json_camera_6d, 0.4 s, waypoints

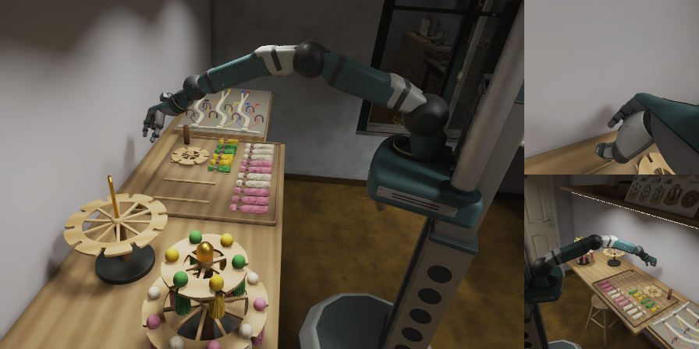R -373 -128 1148, -41 90 15, -68 -41 61, 20, tips 15 22 124, 15 71 126, 7 43 74. Base. Camera 658, 6 -86 -51
{"arm": {"position": [-0.373, -0.128, 1.148], "rotation": [-0.613, -0.146, -0.777, -0.676, -0.412, 0.611], "gripper": 0.020, "thumb": [0.015, 0.022, 0.124], "index": [0.015, 0.071, 0.126], "middle": [0.007, 0.043, 0.074]}, "base": [0.000, 0.000, 0.000]}

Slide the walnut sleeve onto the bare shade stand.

{"arm": {"position": [-0.342, -0.191, 1.283], "rotation": [-0.707, -0.228, -0.670, -0.526, -0.465, 0.713], "gripper": 0.020, "thumb": [0.015, 0.022, 0.124], "index": [0.015, 0.071, 0.125], "middle": [0.007, 0.043, 0.074]}, "base": [0.000, 0.000, 0.000]}
